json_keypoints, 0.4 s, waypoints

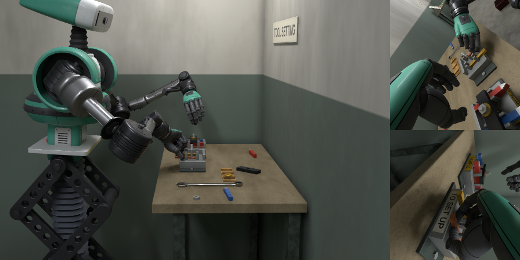R 383 73 37, 66 2 -75, -2 100 0, 2, tips 18 34 106, 19 57 108, 6 45 63, -10 44 56, -22 42 51. L 423 296 142, 27 -26 -93, 8 97 -24, 39, tips 15 -20 124, 21 -74 125, 4 -74 125, -12 -75 122, -27 -77 109. Base. Camera 374 -1639 442, 3 98 -17, 100 -3 0
{"right": {"points": [304.2, 71.0, 127.1, 383.1, 62.2, 36.5, 382.6, 84.4, 36.6], "thumb": [17.5, 33.7, 106.3], "index": [18.5, 56.6, 107.9], "middle": [6.5, 45.0, 62.7], "ring": [-10.2, 43.5, 55.6], "little": [-21.9, 42.0, 50.9]}, "left": {"points": [390.1, 326.8, 253.5, 425.5, 324.8, 135.1, 420.5, 267.6, 149.4], "thumb": [14.5, -19.9, 124.0], "index": [21.0, -73.8, 124.9], "middle": [4.1, -74.3, 125.1], "ring": [-12.4, -75.0, 121.7], "little": [-27.3, -76.9, 109.3]}, "base": [0.0, 0.0, 0.000]}

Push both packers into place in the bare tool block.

{"right": {"points": [304.7, 71.5, 125.6, 383.5, 59.1, 34.8, 382.8, 87.8, 34.8], "thumb": [17.4, 27.9, 107.5], "index": [17.7, 63.0, 108.3], "middle": [6.5, 44.5, 63.1], "ring": [-10.2, 43.1, 55.6], "little": [-21.3, 41.3, 51.2]}, "left": {"points": [390.5, 327.3, 253.2, 425.9, 325.4, 134.8, 420.9, 267.8, 149.2], "thumb": [15.2, -20.2, 124.1], "index": [20.9, -73.4, 125.3], "middle": [4.1, -74.5, 125.1], "ring": [-12.4, -75.3, 121.6], "little": [-27.3, -77.4, 109.3]}, "base": [0.1, 0.1, 0.000]}
